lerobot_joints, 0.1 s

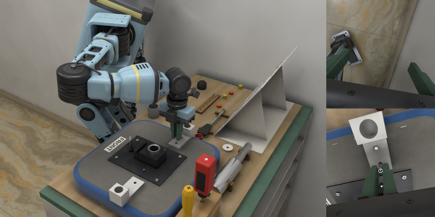R joints 108 105 -92 127 -94 85 -37, 292 -500 950, 1 -3 -100, 86 -51 2, 9. L joints 21 10 -119 22 -3 -17 92, -24 279 340, -4 9 -100, 50 87 6, 110. Torso joints 448. Base. Camera 313 -1421 1648, -6 84 -54, 100 7 0
{"right_j1.pos": 108.1, "right_j2.pos": 104.7, "right_j3.pos": -92.1, "right_j4.pos": 126.5, "right_j5.pos": -94.1, "right_j6.pos": 85.0, "right_j7.pos": -37.3, "right_grip.pos": 9, "left_j1.pos": 20.8, "left_j2.pos": 9.9, "left_j3.pos": -118.8, "left_j4.pos": 21.6, "left_j5.pos": -3.3, "left_j6.pos": -16.8, "left_j7.pos": 92.0, "left_grip.pos": 100, "t1.pos": 447.7, "forward.pos": 0.0, "left.pos": 0.0, "turn_left.pos": 0.0}

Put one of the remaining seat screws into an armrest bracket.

{"right_j1.pos": 107.3, "right_j2.pos": 104.2, "right_j3.pos": -92.6, "right_j4.pos": 126.7, "right_j5.pos": -95.3, "right_j6.pos": 84.6, "right_j7.pos": -36.5, "right_grip.pos": 0, "left_j1.pos": 20.8, "left_j2.pos": 9.9, "left_j3.pos": -118.8, "left_j4.pos": 21.6, "left_j5.pos": -3.3, "left_j6.pos": -16.8, "left_j7.pos": 92.0, "left_grip.pos": 100, "t1.pos": 447.7, "forward.pos": 0.0, "left.pos": 0.0, "turn_left.pos": 0.0}
